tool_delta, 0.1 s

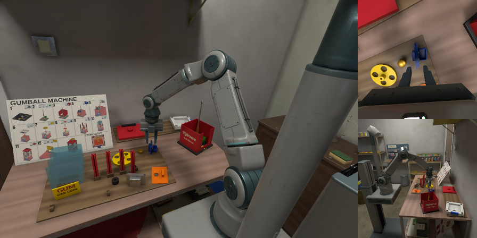R -97 526 762, 0 100 0, 99 0 12, 30. Base. Camera 615, 4 45 89, 100 -9 0

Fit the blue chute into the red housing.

R500500510 B500500500
